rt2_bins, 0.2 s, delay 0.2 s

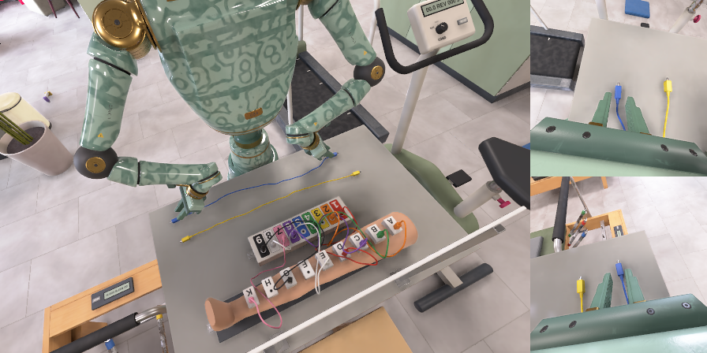R 231 -353 43, -1 -71 -71, -100 1 0, 23. L 235 250 41, 7 64 -77, 99 -11 0, 26. Base. Camera 716 -163 825, -52 15 -84, 40 91 -9

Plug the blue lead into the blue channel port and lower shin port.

0 127 118 118 128 128 133 202 129 138 118 127 128 129 194 128 128 128
